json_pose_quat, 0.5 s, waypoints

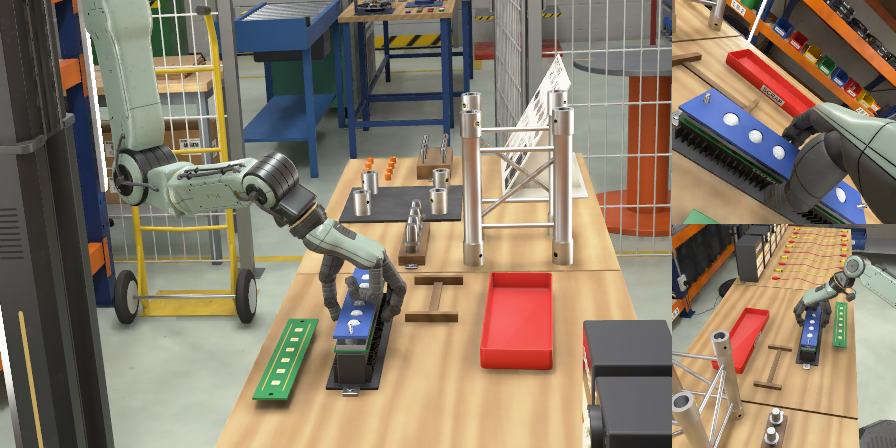R 490 -231 63, 3 0 -100, 100 -5 3, 63, tips 19 15 148, 30 97 150, 8 97 150, -13 49 80. Camera 616 -1909 736, -9 95 -30, 100 8 -6
{"arm": {"position": [0.490, -0.231, 0.063], "rotation": [0.008, 0.725, 0.689, 0.011], "gripper": 0.063, "thumb": [0.019, 0.015, 0.148], "index": [0.030, 0.097, 0.150], "middle": [0.008, 0.097, 0.150], "ring": [-0.013, 0.049, 0.080]}}

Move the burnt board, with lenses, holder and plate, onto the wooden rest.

{"arm": {"position": [0.490, -0.231, 0.064], "rotation": [0.009, 0.725, 0.688, 0.010], "gripper": 0.050, "thumb": [0.020, 0.024, 0.148], "index": [0.031, 0.091, 0.150], "middle": [0.008, 0.091, 0.149]}}
